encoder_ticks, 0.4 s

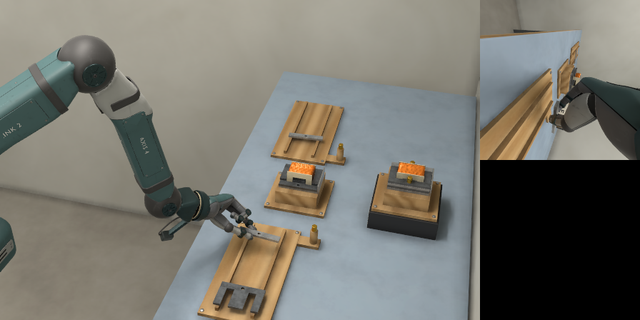R joints 46 57 110 -48 -64, 469 -453 60, 1 -78 -62, 100 0 1, 2, tips 15 34 124, 16 59 126, 7 44 66. Torso joints 739. Base. Camera -677 -789 1082, 78 24 -57, 30 -96 0
2568,2692,3304,1506,1317,2,15,34,124,16,59,126,7,44,66,739,0,0,2048

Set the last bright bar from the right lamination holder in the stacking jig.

2576,2637,3360,1487,1305,0,18,59,113,21,34,115,7,44,63,739,0,0,2048
